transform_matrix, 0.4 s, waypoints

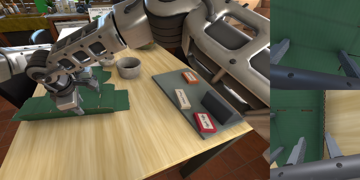R 446 108 61, 25 -4 -97, -97 -7 -25, 42. L 591 109 15, 3 0 -100, -14 -99 0, 110. Base. Head -15 42. Camera 117 -22 399, 72 -19 -67, -26 -97 0
right matrix: 0.057 -0.967 0.249 0.446 -0.997 -0.069 -0.040 0.108 0.055 -0.246 -0.968 0.061; gripper: 0.042
left matrix: 0.990 -0.138 0.032 0.591 -0.138 -0.990 -0.004 0.109 0.032 -0.001 -0.999 0.015; gripper: 0.110
base: 0.000 0.000 0.000
head: -0.262 0.735

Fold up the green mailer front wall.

right matrix: 0.190 -0.934 0.303 0.486 -0.976 -0.213 -0.046 0.104 0.108 -0.287 -0.952 0.050; gripper: 0.036
left matrix: 0.990 -0.140 0.003 0.585 -0.140 -0.990 0.014 0.110 0.001 -0.014 -1.000 -0.010
